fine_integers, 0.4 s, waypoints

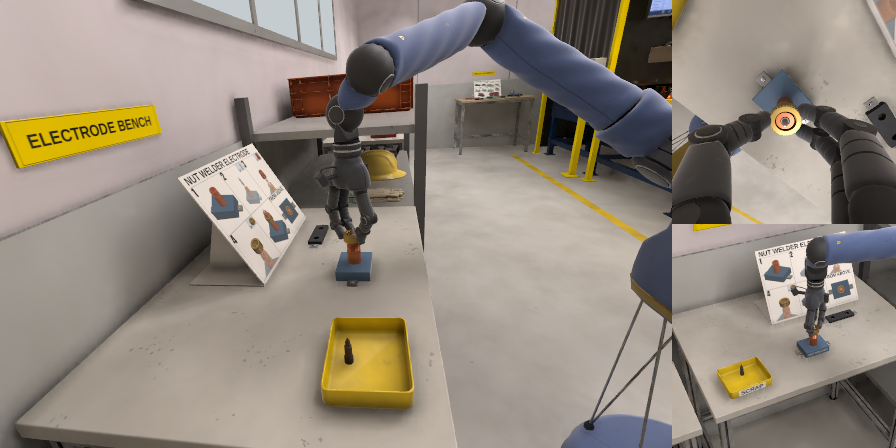R 840 -117 103, 0 0 -100, 62 -79 0, 31, tips 0 -27 176, 15 27 177, -15 26 177. Base. Camera 813 608 425, 8 -92 -38, -100 -6 -8
83985,-11711,10324,-29667,-10217,62,3132,0,-2729,17573,1517,2671,17741,-1517,2634,17724,0,0,0

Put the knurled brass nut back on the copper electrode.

83964,-11679,9425,-29674,-10210,51,1651,0,-1682,17241,1517,1809,17498,-1517,1791,17503,4,4,5
